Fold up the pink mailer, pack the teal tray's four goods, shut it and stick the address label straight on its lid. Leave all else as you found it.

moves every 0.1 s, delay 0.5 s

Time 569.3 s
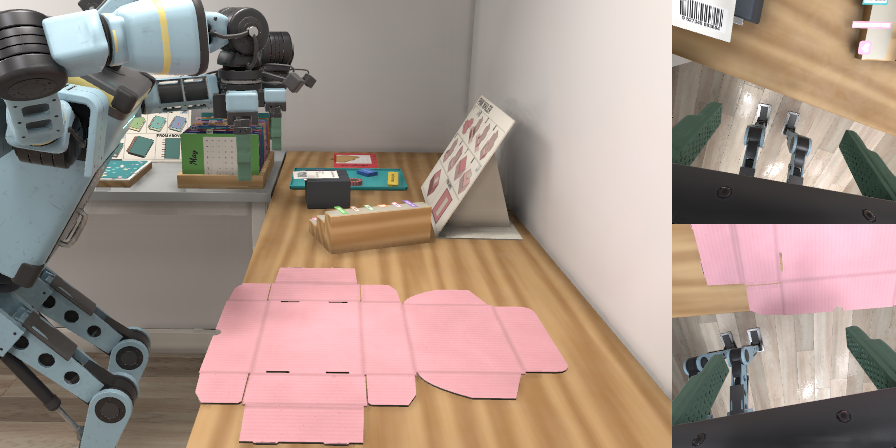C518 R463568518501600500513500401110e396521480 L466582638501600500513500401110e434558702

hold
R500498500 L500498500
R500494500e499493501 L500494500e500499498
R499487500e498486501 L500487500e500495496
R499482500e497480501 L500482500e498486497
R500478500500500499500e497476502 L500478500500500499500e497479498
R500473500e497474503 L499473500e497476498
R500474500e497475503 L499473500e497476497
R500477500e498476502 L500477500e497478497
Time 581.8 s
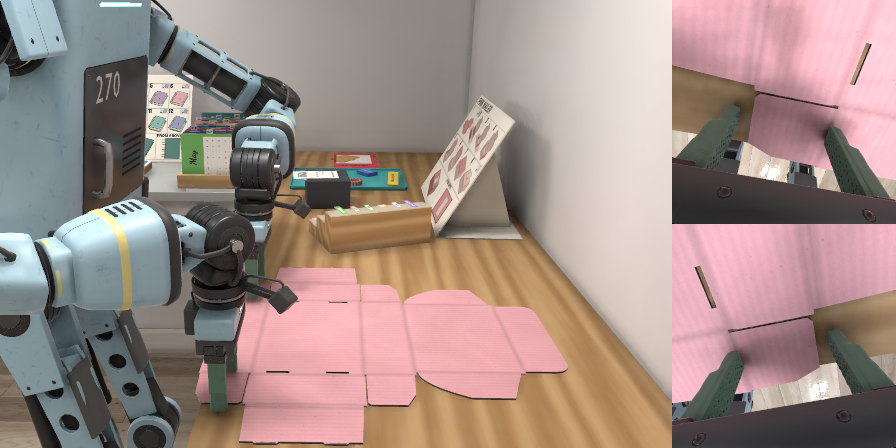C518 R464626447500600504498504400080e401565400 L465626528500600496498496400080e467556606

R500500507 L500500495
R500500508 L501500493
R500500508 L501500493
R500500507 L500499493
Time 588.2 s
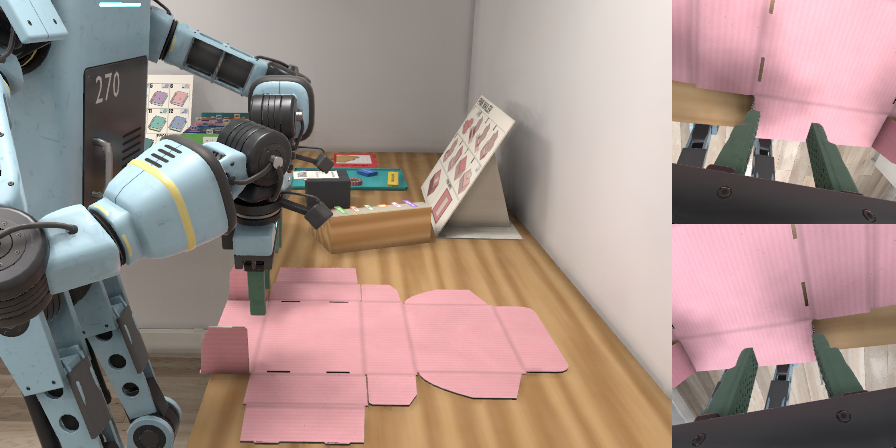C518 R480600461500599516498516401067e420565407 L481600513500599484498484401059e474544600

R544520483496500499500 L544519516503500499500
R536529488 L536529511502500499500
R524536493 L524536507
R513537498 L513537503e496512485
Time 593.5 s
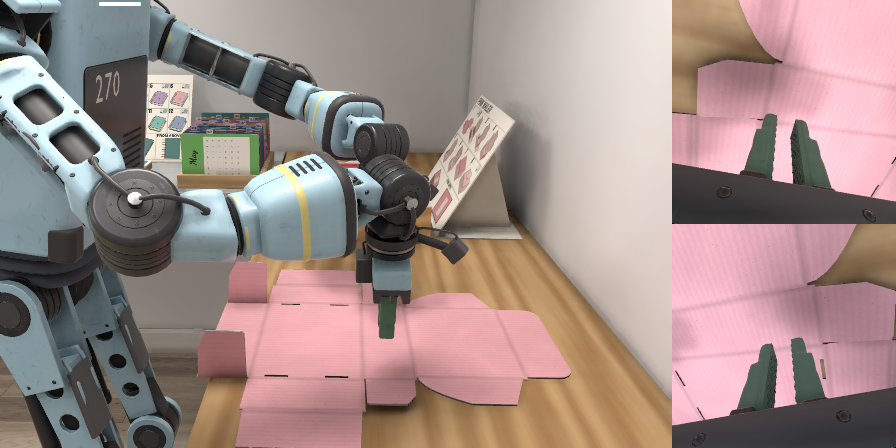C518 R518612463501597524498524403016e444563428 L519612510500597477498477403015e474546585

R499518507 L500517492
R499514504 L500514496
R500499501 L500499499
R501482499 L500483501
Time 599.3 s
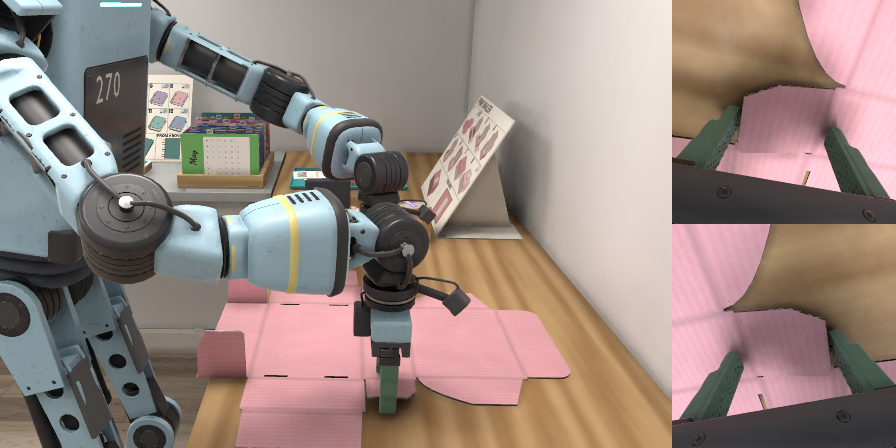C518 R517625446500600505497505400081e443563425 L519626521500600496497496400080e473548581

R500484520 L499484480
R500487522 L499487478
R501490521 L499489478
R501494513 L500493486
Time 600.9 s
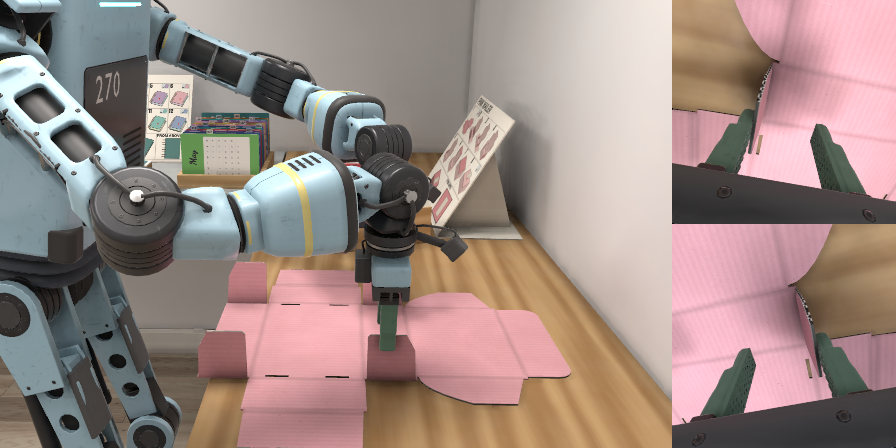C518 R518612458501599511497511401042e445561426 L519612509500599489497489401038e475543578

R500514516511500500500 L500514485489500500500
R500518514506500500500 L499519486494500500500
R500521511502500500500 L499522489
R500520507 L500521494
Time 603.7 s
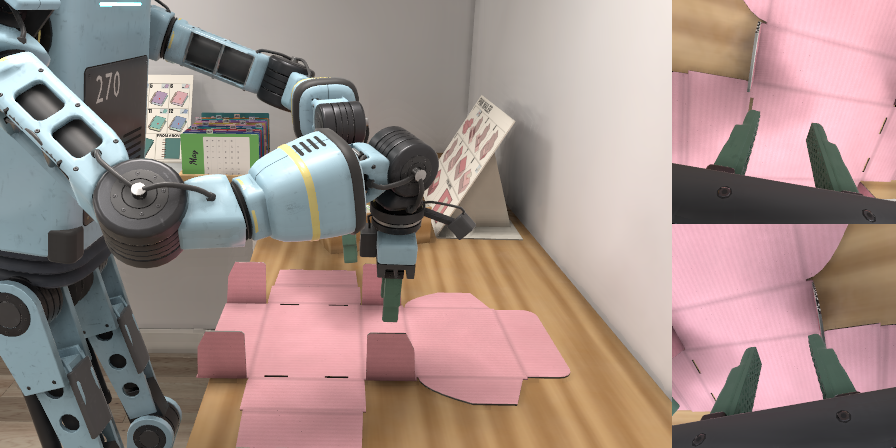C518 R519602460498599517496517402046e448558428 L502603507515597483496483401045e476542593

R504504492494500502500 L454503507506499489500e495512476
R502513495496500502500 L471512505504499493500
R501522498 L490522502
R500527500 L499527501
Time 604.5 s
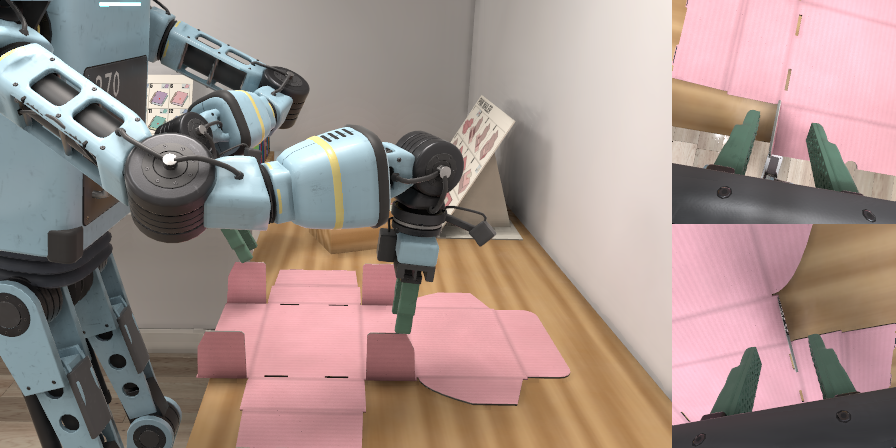C518 R522607454489599501497500400046e454554433 L464606515547588498497499400045e472550585

hold
R500500500500500500460 L500500500500500500460
R500500500500500500460 L500500500500500500460
R500500500500500500460 L500500500500500500465
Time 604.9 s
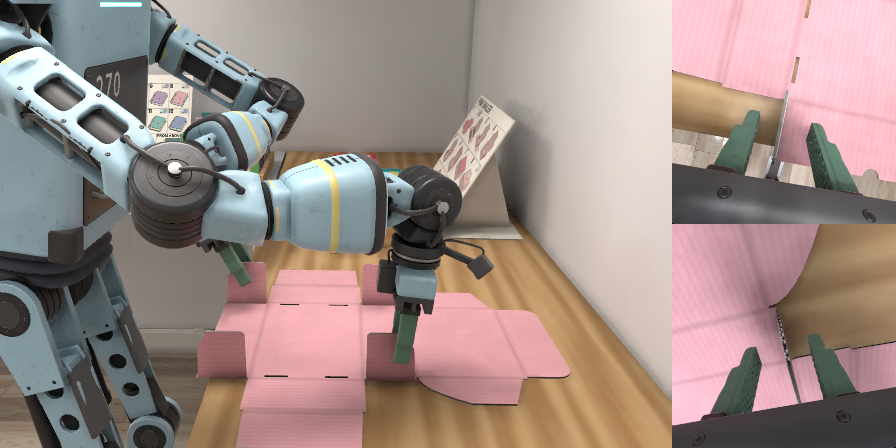C518 R522616454489599501497500400046e454556435 L464615515547588499498500400045e470554585

R500500500500500500471
hold
hold
hold
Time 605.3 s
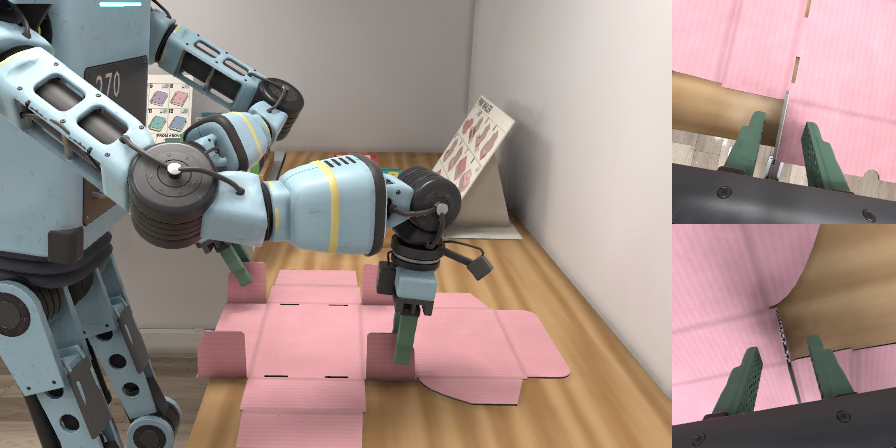C518 R522616454489599500497500400029e453556435 L464615515547588499498500400021e470554585

hold
R498498499499500493504 L503498500501500508504e504493504
R495496499499500486500e477512471 L506496500501500516500
R494495499500500483500 L508496500500500520500
R493496500500499483500 L508497500500499520500
R493496500500499483500 L509497500500499519500
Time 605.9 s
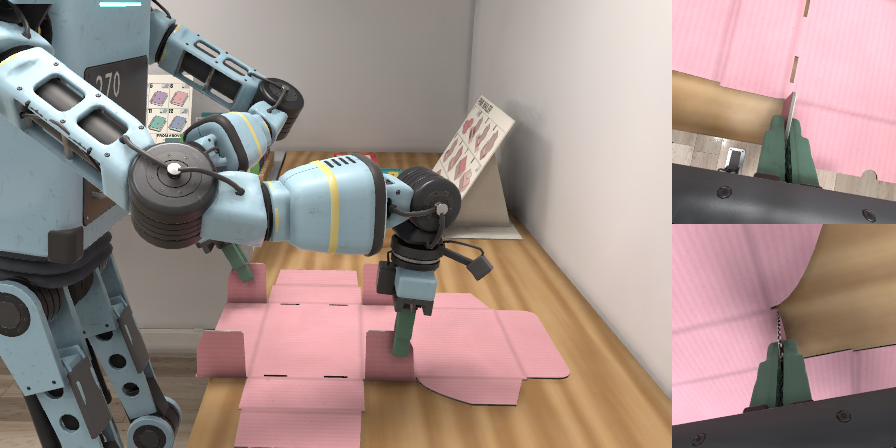C518 R522616454489599501497501400002e453556435 L464615515547588498497499400002e470554585

R492497500500499484500 L509497500500499519500
R492498500500499484500 L510498500500499519500
R491499501500499484504 L510499500500499519500
R491500501500499483500 L511500499500499518500
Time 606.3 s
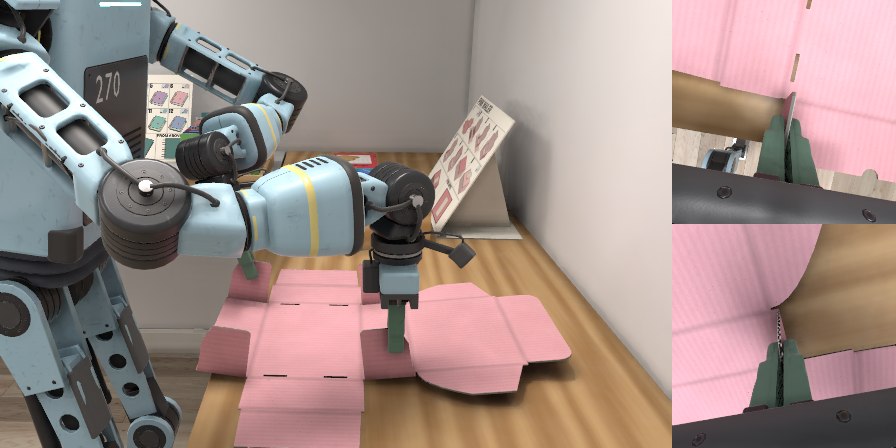C518 R520614454509600500496500400003e443561423 L467613514526597499497500400002e472550590

R490501501500499483500 L511501499500499517500
R489502501500499482500 L513502499500499515500
R488504501500499482500 L515503499500499512500
R487506502500499486500 L518507499500499506500
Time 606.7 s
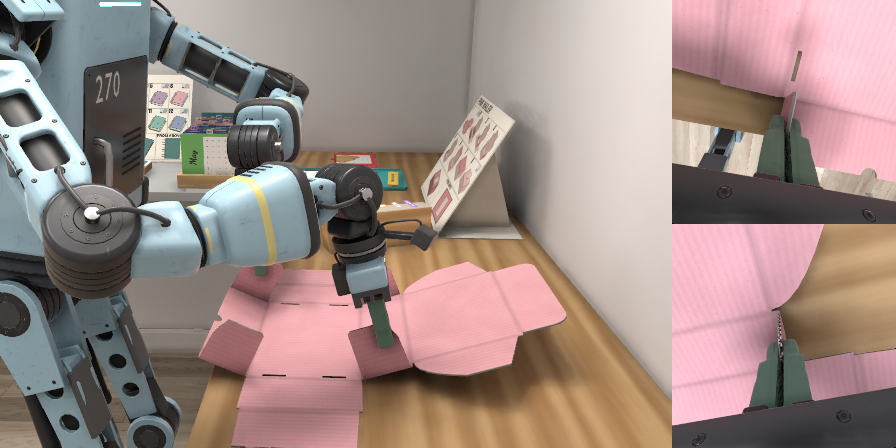C518 R517612454533595499496500400003e431565415 L471612515497600500497500400002e472549591

R485508503500499490500 L521512499e501498490
R483511503500498494500 L523517499500498498504e501499491
R482514503500498496500 L520520498
R481518503500498496504 L516521498500499497500
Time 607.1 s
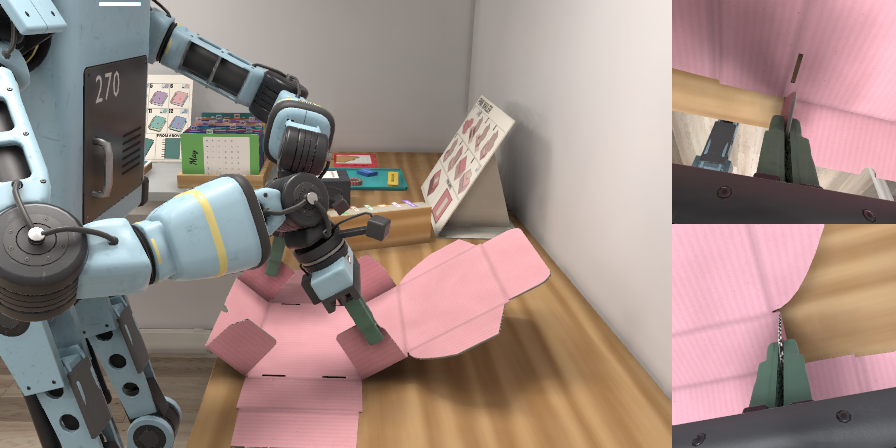C518 R513610454558582498496500400003e418568409 L475613515470595501496500400002e472550588

R481521503500498496500 L512519499
R482525502500498496500 L508515499
R485526502500499497500 L504509499
R491521503500499500500
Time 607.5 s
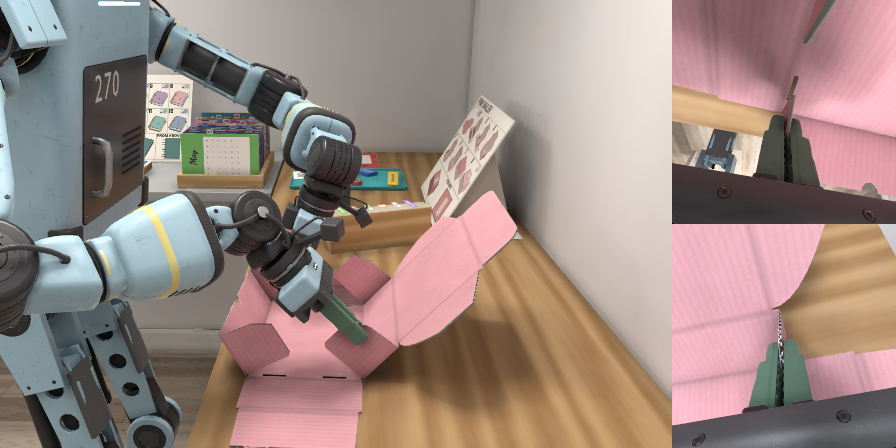C518 R508610454572570497496500400003e408571407 L482616514465594501497500400003e472550583

hold
hold
hold
hold
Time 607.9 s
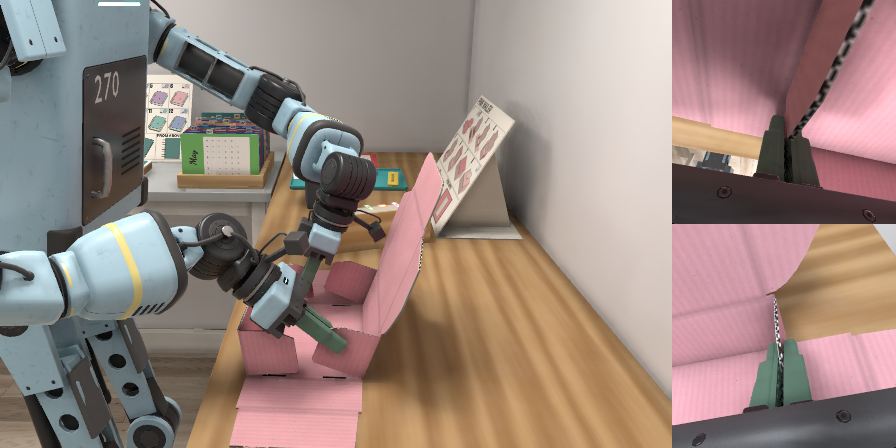C518 R501615454579561497496500400003e398573407 L486622514466594501497500400003e471551580

hold
L501502499500500498517
L501499499
L501496499
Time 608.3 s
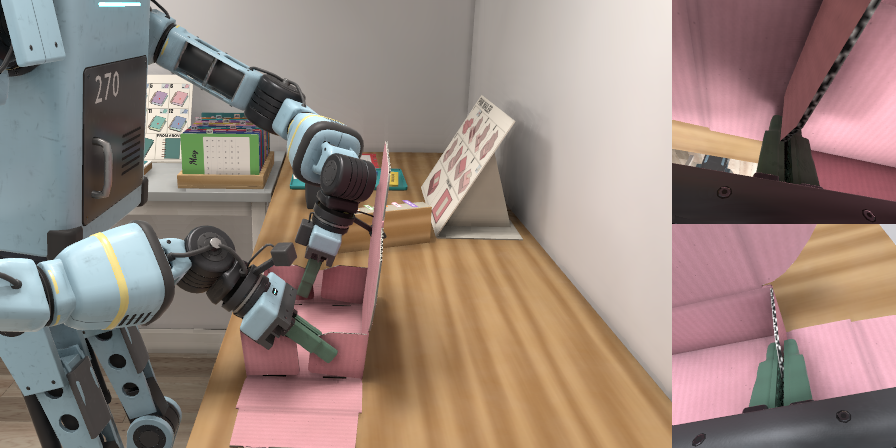C518 R500617454579561497496500400003e398574407 L487622514466594501497500400002e471551580

L501492500
L501480500
L501467500
L501461500
L501464500
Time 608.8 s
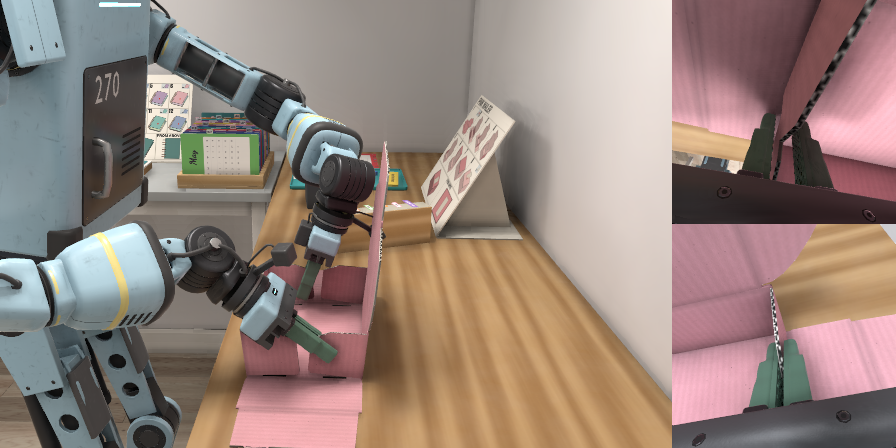C518 R500617454579561497496500400003e398574407 L487621514467594501497500400019e472551581

L501477500
hold
hold
hold
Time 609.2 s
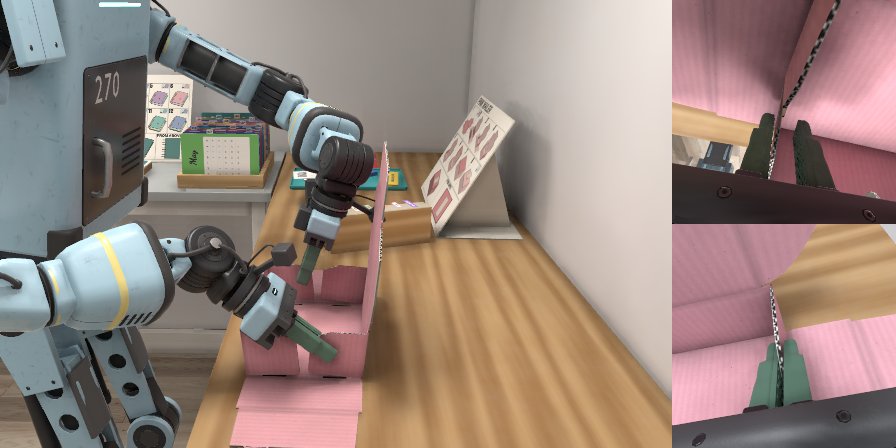C518 R500617454579561497496500400003e398574407 L486611514468595500497499400019e474546584

hold
hold
hold
L502501500
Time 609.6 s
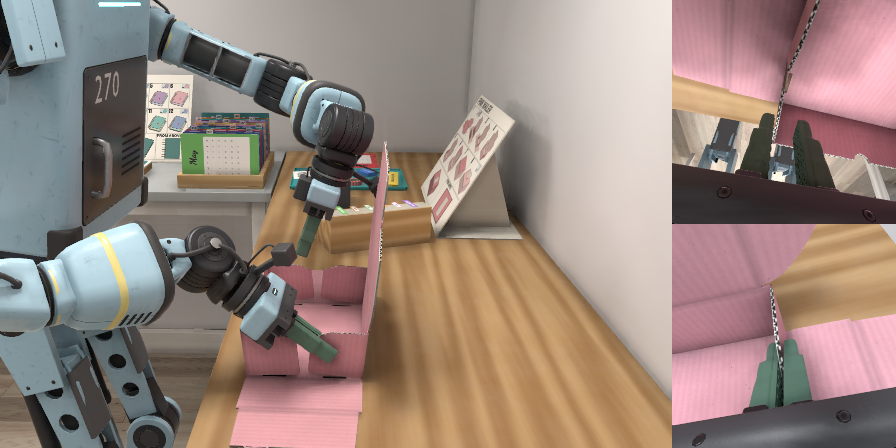C518 R500617454579561497496500400003e398574407 L487603514468595501497500400019e475544585

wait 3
L504501520500500496495e502496522
L508501541500500492500e501494544
L510500551500501490495e497494552
L510500550500501490500e494494550
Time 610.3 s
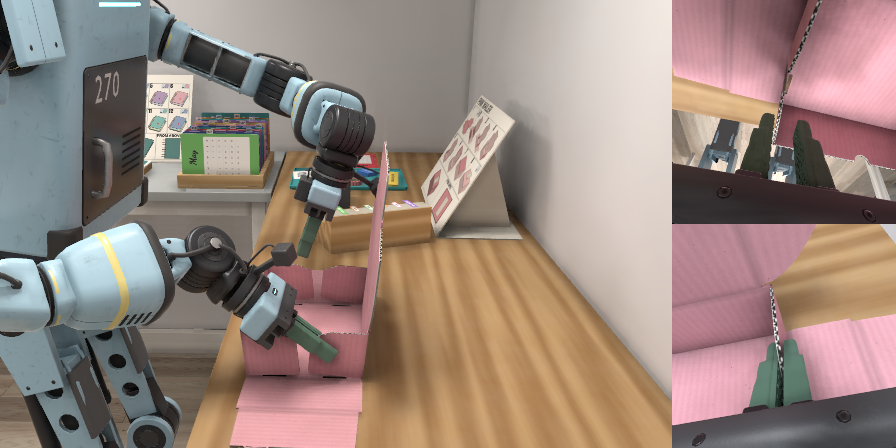C518 R500617454579561497496500400003e398574407 L487603514468595501497500400019e475544585

L509500548500501490500e491493549
L509501548500501490500e488493548
L510502548500501490500e484493545
L509507545500501491500e482495541
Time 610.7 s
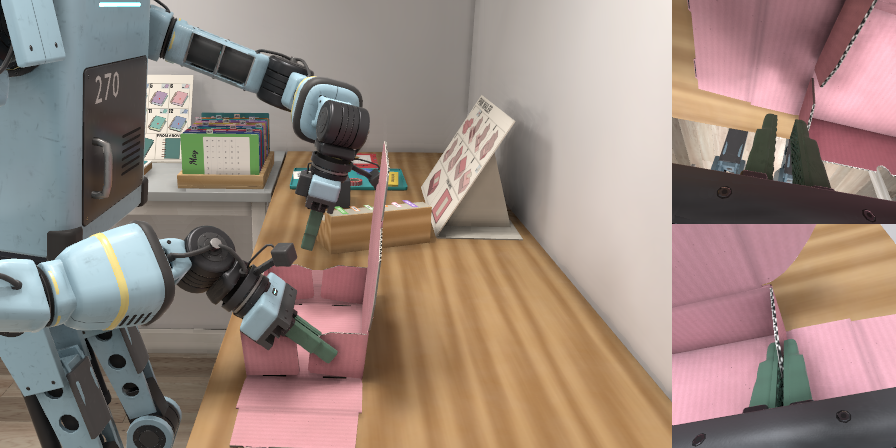C518 R500617454579561497496500400003e398573407 L490603528478597501496500400010e475542600

R500510502501499501500 L506521531500501493503
R499510501 L503535516500500497503
R499510501503499501500 L502535505500500499497
R499510500505499501500 L501529500500500500496
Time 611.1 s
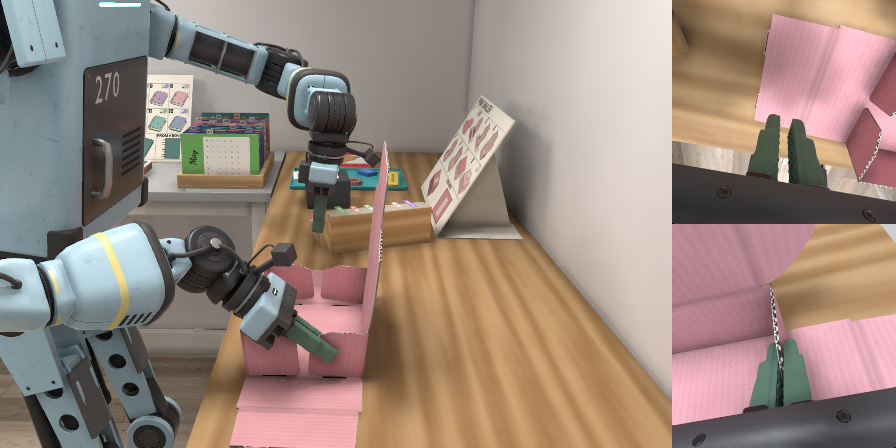C518 R500617454579561497496500400003e398573407 L494603549493600500495500400010e470539621

R499510500506499500500e498497496 L500525498
R499510500506499500500 L500523498
L501514496
L501505493
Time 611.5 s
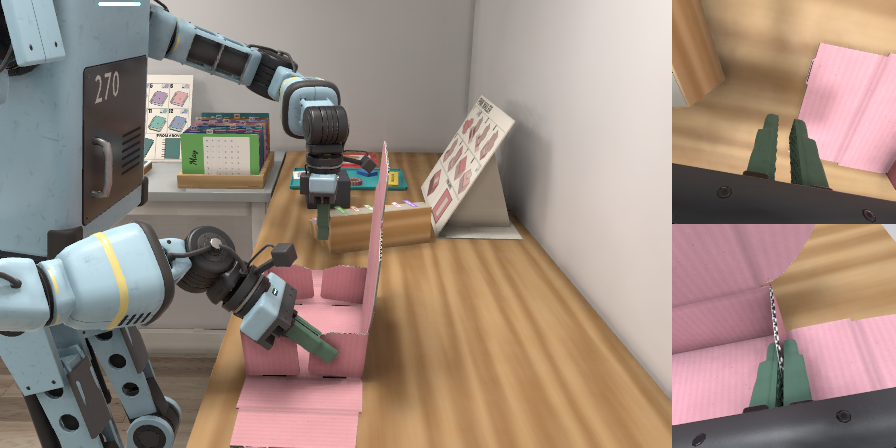C518 R500617454579561498496502400003e397573407 L496615558500600500494500400005e465543627

L501500492
L500499492500500500503
R500510503497499501500 L500492491500500500504
R500510504493499501500 L500484487
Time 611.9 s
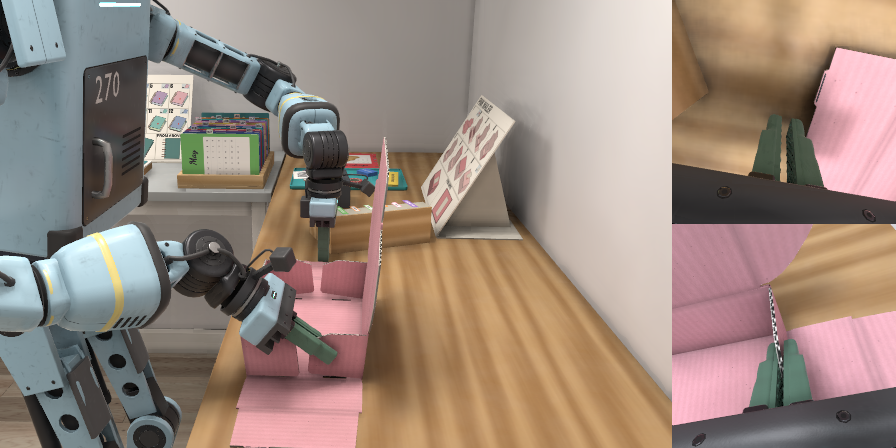C518 R500617454579561502497507400003e397571405 L495624557499600500494500400007e465547625

R500510503495500501500 L501478484e508490494
L500476483
L500476482
L500477482499500500503
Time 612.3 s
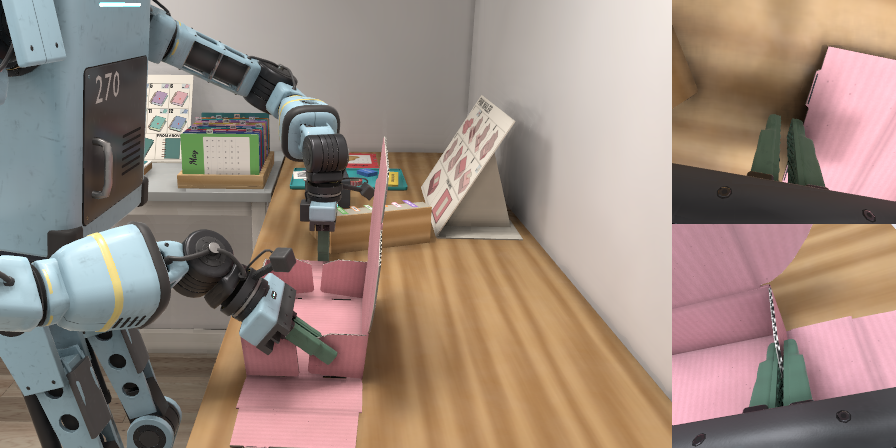C518 R500617454579561500497505400003e397572405 L495623555500600501495501400009e466547623

L500478481500500500503
L501479480500500500497
L501480479
L500481481
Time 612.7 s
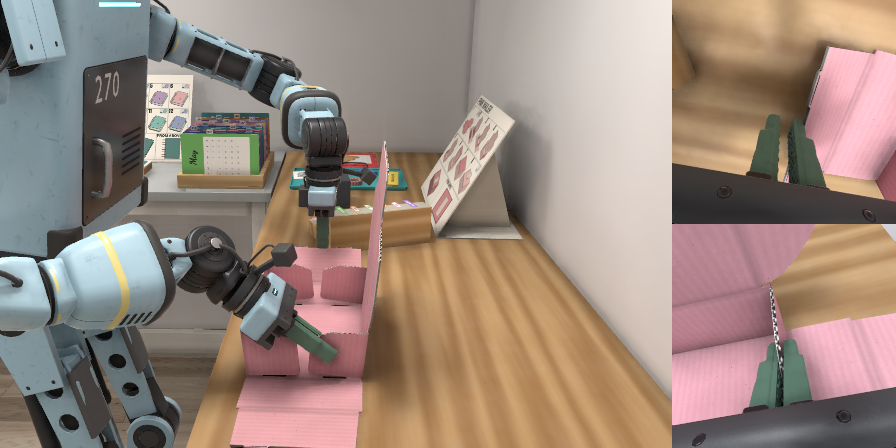C518 R500617454579561497496500400003e398573407 L495613550500600500495500400010e469543620

L501488488
L501496495
hold
L501500499500500500503
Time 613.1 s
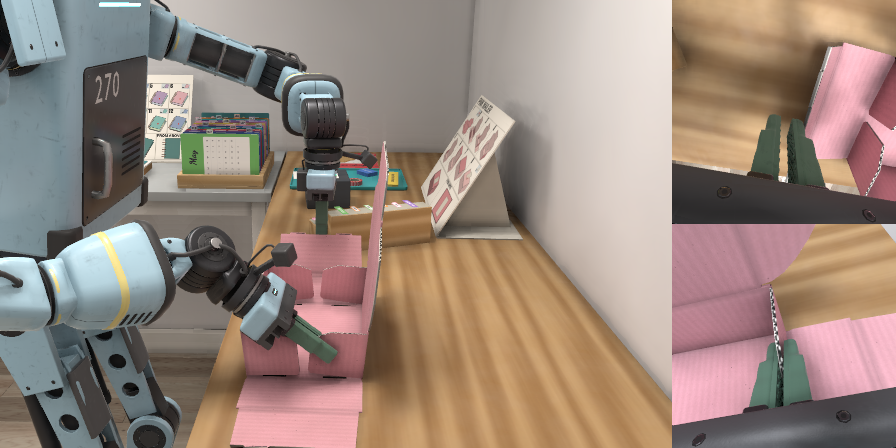C518 R500617454579561497496500400003e398573407 L495604542500600501495501400008e472541615

L501500499500500500503
L501501499499501500497
hold
L501501500500500500500
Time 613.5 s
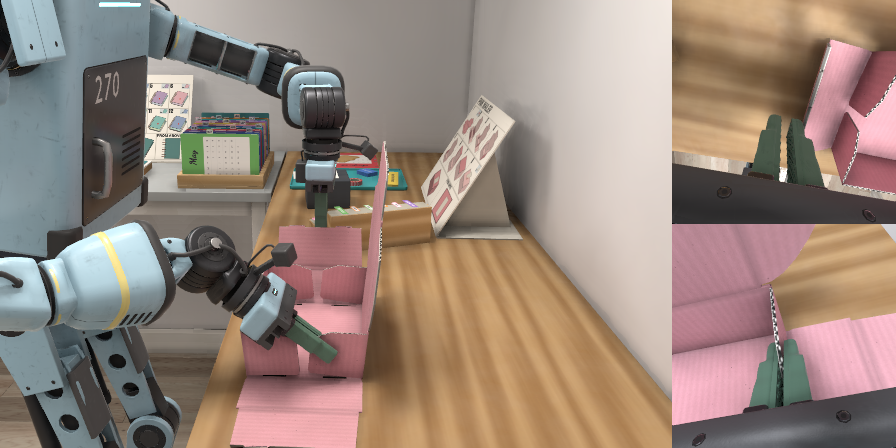C518 R500617454579561497496500400003e398573407 L494600539500600500495500400008e473540613

hold
L501500499500500500540
L501498497500500500540
L501496494500500500540
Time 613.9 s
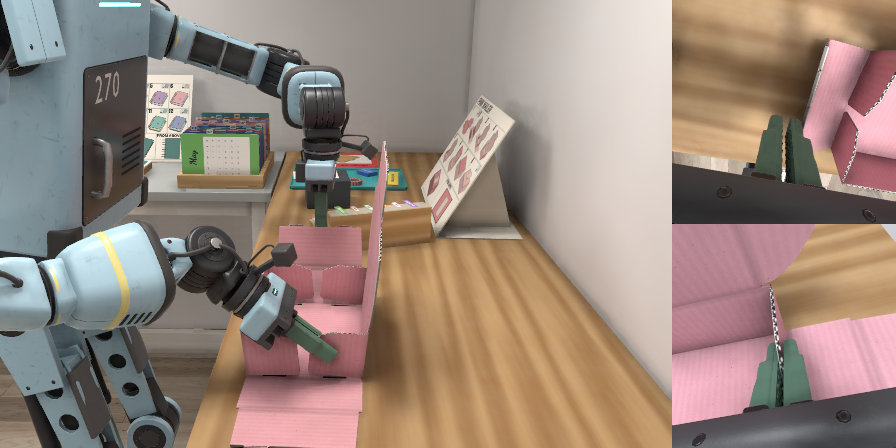C518 R500617454579561497496500400003e398573407 L494600539500600500494500400005e473540613

L501495493500500500540
L501495492500500500530
L500496485
L500498478e506497480
L500499474
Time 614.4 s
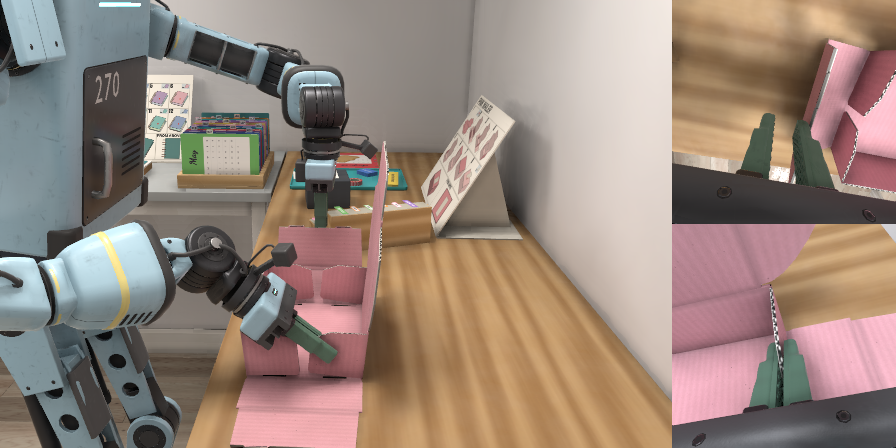C518 R500617454579561497496500400003e398573407 L494599538500600500494500400033e473539612

L500501473
L500505472
L500509473
L500513476
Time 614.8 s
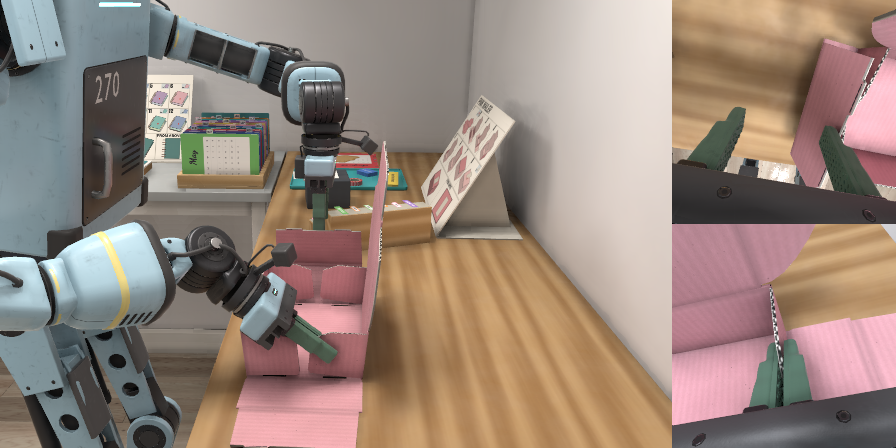C518 R500617454579561497496500400003e398573407 L494597533500600500494500400070e475538606

L500517479
L500521483
L501524487
L501527494
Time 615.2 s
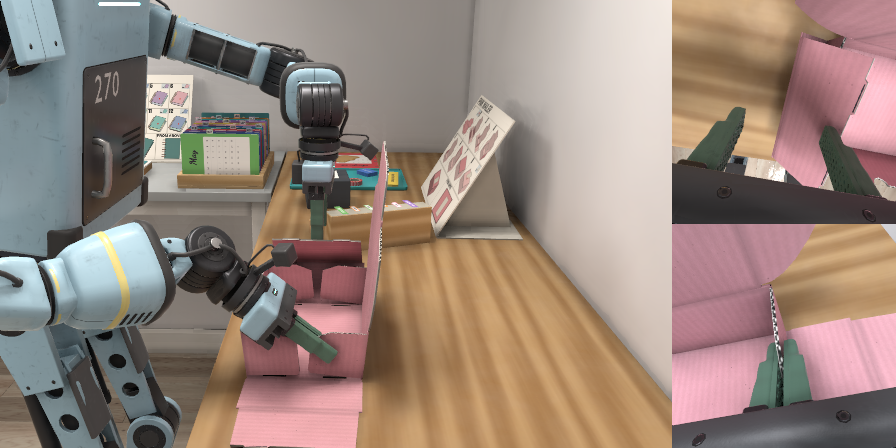C518 R500617454579561497496500400003e398573407 L493598521500600500494500400070e476540595

L501527500
L501528508e496509503
L502527513501500498500
R500509502 L506519511501500492500
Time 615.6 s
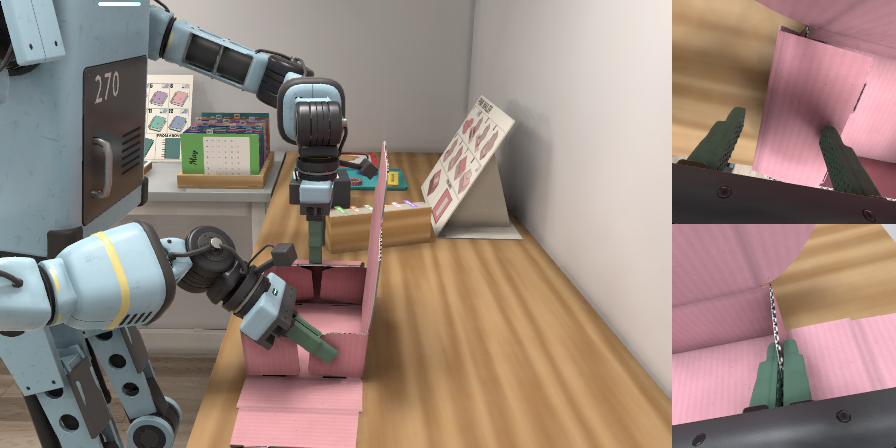C518 R500617454579561497496500400003e398573407 L493606513500600500494500400070e475544587

L510509505500500485500
L511505502500500482500
L511505502500500482500
L512505502500499482500
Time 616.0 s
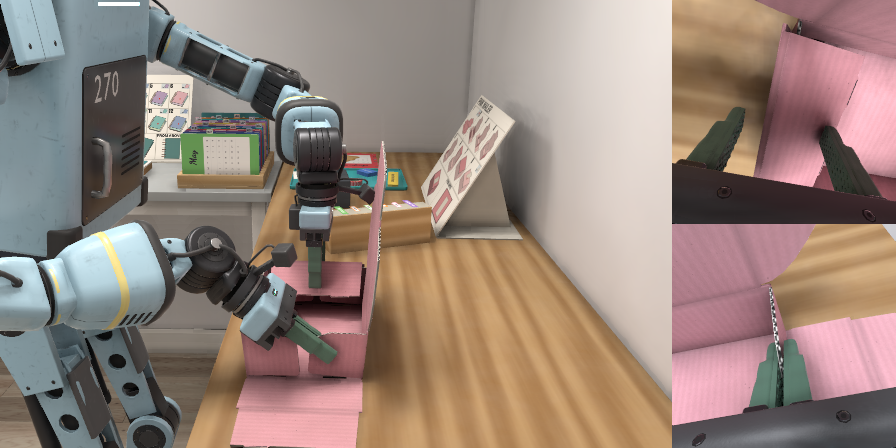C518 R500617454579562497496500400003e398573407 L493616513500600499494499400071e473548588

L511505501499500482500
L510504501499500482500e499503500
L510504501500500483500
L507502500500500489500
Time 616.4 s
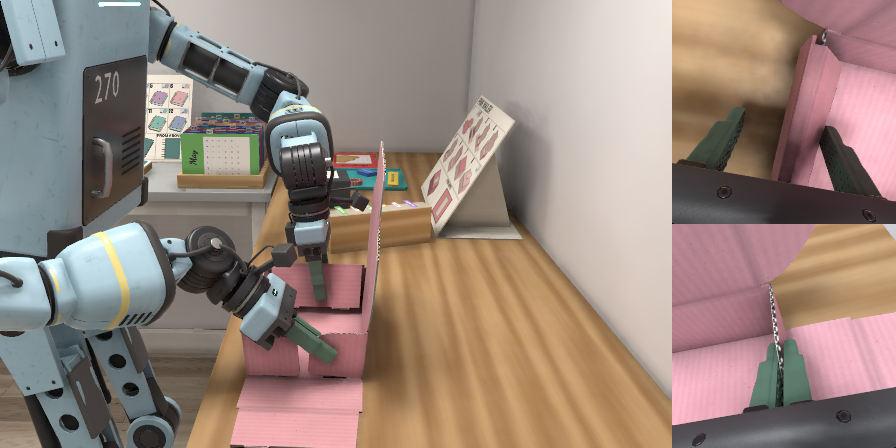C518 R500617454579562497496500400003e398573407 L497620515522597499494500400070e472549591

hold
hold
R500509502500499500523 L501501496500500500460
L501501492500500500460
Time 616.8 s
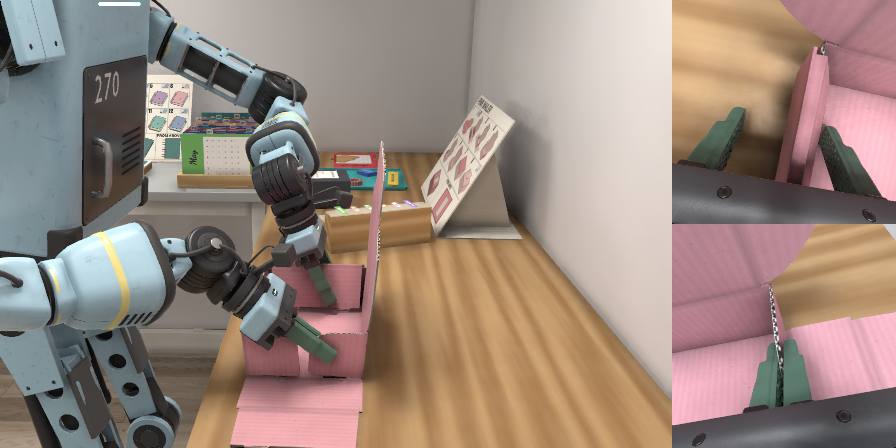C518 R500617454579562497496500400003e398573407 L501622515548588497494500400070e472551591

R500507501 L501501494500500500460
R499502500 L500501498501500500460
R499496500 L500501500501500500463
R499492500
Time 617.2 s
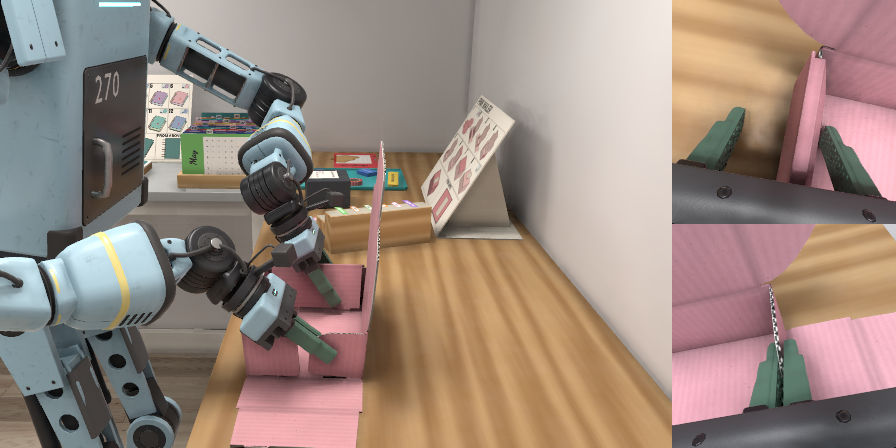C518 R500617454579562497496500400003e398573407 L502622515553585497494500400070e471552590

R500490500
R501490500
R501494499
R500498500
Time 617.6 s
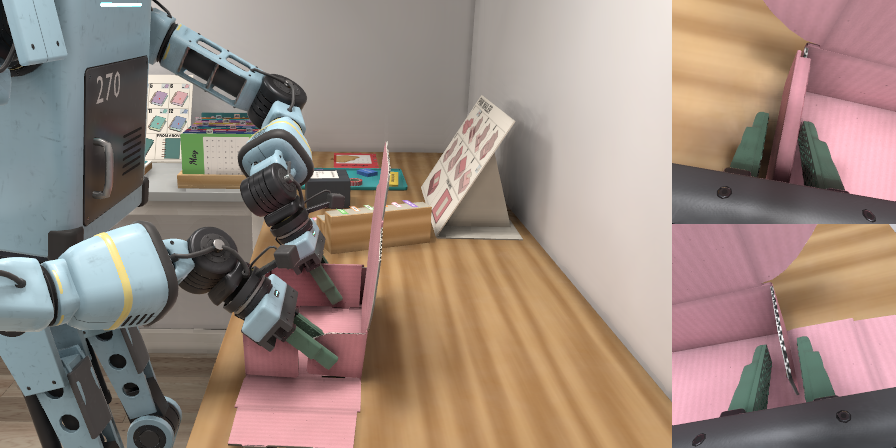C518 R500617455578562498497500400026e398573406 L502622513553585497494500400019e471552589

hold
hold
R499483500500500503500 L500503500500500500506
R498467500500501506500 L500505500
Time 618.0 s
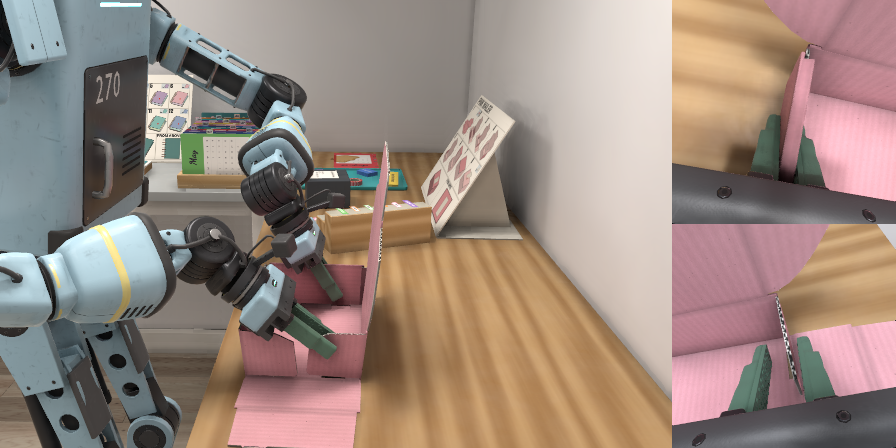C518 R500613455579562498497500400026e399572405 L502622513553585497494500400009e471552589

R496468500500501513500 L500507500
R494480501501501520500e528486495 L500510500
R493486502501501523500 L500512500
R491490502500501523500 L500514500
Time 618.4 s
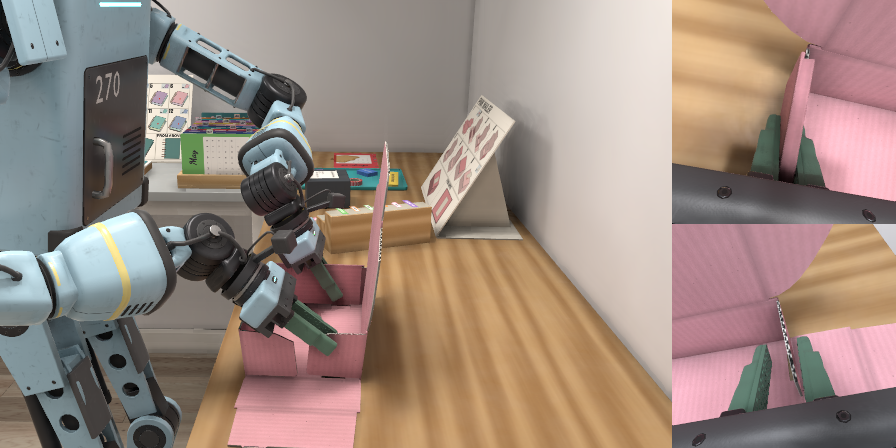C518 R500610455578563498497500400026e399571404 L502622513553585497494500400009e471552589

R491491502500501523500 L500516500
R492491502501501522500 L500516500
R496494501501501514500 L500516500
R500498500
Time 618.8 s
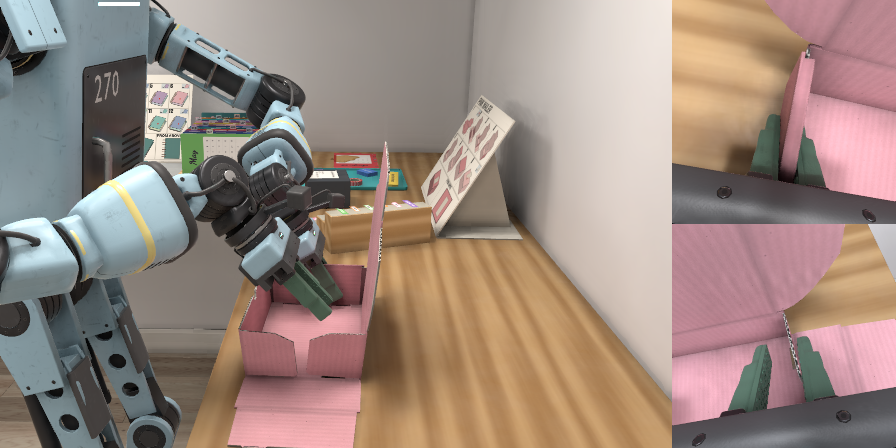C518 R497599455560580498495501400026e410565402 L502622513553585497494500400009e471552589

R501500500500500501500
hold
hold
hold
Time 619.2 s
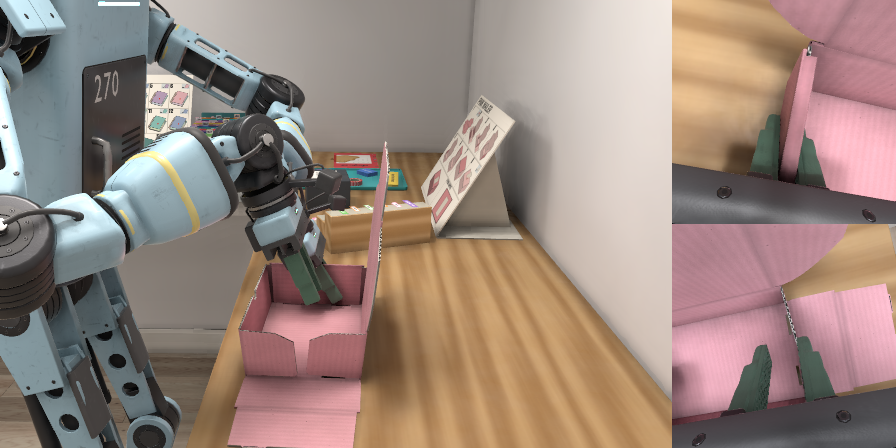C518 R493595456535593498494500400026e420563405 L502623513551586497494500400009e471552588

hold
R503499499
R504499498
hold
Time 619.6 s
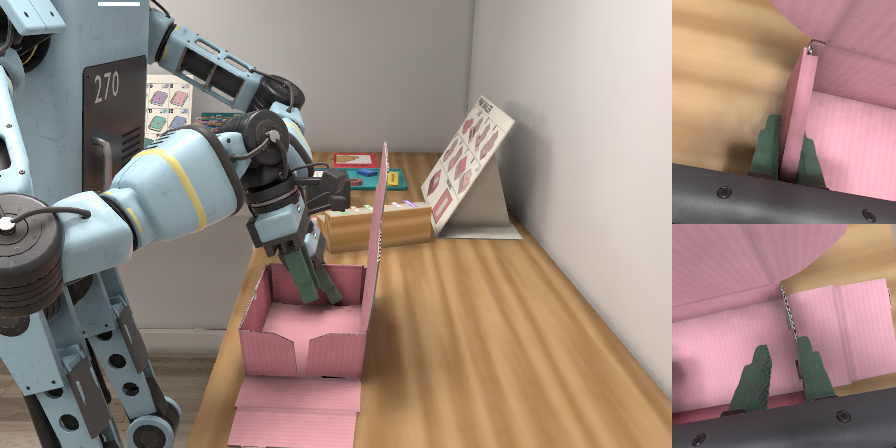C518 R493595456535594498494500400026e420563406 L502623513551586497494500400009e471553589

hold
R492507483500500509540 L501511500
R483513467501501517540 L501508500
R479515461501501519540 L501506500
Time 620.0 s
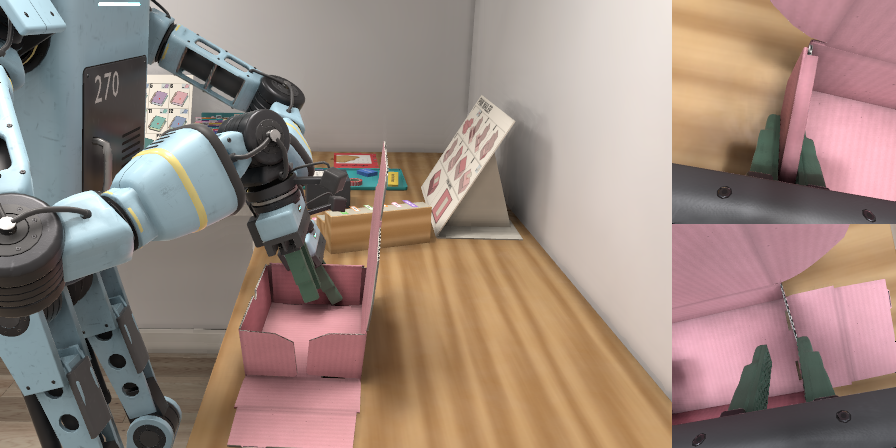C518 R493595456535594498494500400026e421563406 L502623513551586497494500400009e471553588

R479516464501500518529 L501503500
R483520473501500515500 L501502500
R489526483500500510500 L501501500
R494531493500500505500
